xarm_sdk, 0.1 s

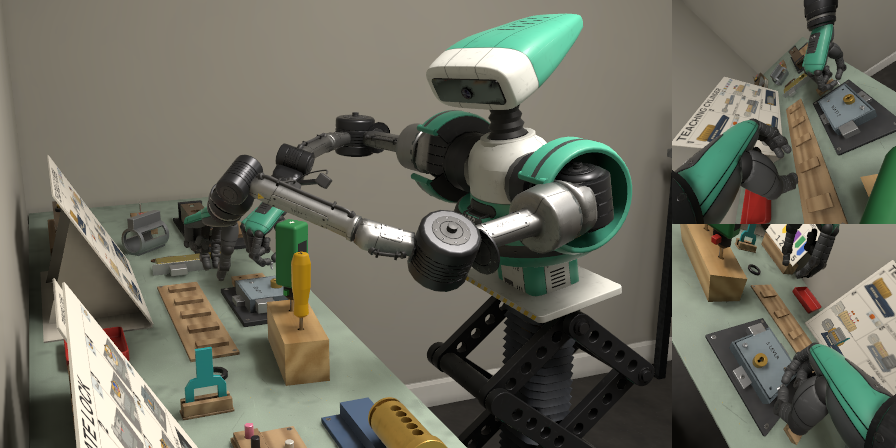R 476 -208 64, -7 -3 -100, 91 40 -7, 0, tips 17 35 106, 19 54 107, 6 43 69, -10 41 61, -22 40 55. L 626 -27 135, 9 -13 -99, -13 98 -14, 29, tips 15 -24 125, 23 -68 125, 6 -69 125, -10 -40 66, -21 -39 60. Base. Camera 923 1314 577, -35 -90 -26, -93 37 -1
right.set_servo_cartesian([476.1, -208.0, 64.2, -175.7, 0.0, 113.6])
right.set_gripper_position(0)
right.move_thumb(17.3, 34.9, 105.9)
right.move_index(18.8, 54.5, 107.4)
right.move_middle(6.5, 43.4, 68.6)
right.move_ring(-10.3, 40.9, 61.0)
right.move_little(-21.7, 40.0, 55.4)
left.set_servo_cartesian([626.0, -26.9, 135.4, -171.7, 3.8, -171.9])
left.set_gripper_position(260)
left.move_thumb(15.1, -24.2, 124.8)
left.move_index(23.3, -68.3, 125.1)
left.move_middle(6.4, -68.9, 125.5)
left.move_ring(-9.8, -40.0, 66.2)
left.move_little(-21.1, -38.6, 59.8)
base.move(0.0, 0.0, 0.0)

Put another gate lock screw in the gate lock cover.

right.set_servo_cartesian([474.3, -204.4, 51.8, -175.5, -0.3, 112.7])
right.move_thumb(17.5, 36.4, 105.0)
right.move_index(18.7, 53.3, 106.4)
right.move_middle(6.4, 43.4, 69.0)
right.move_ring(-10.4, 41.1, 60.7)
right.move_little(-21.3, 39.5, 55.7)
left.set_servo_cartesian([626.1, -27.0, 135.1, -171.7, 3.8, -171.9])
left.move_thumb(15.3, -23.9, 124.7)
left.move_index(23.3, -68.3, 125.0)
left.move_middle(5.7, -69.7, 125.4)
left.move_ring(-9.8, -40.0, 66.0)
left.move_little(-20.9, -38.6, 59.8)
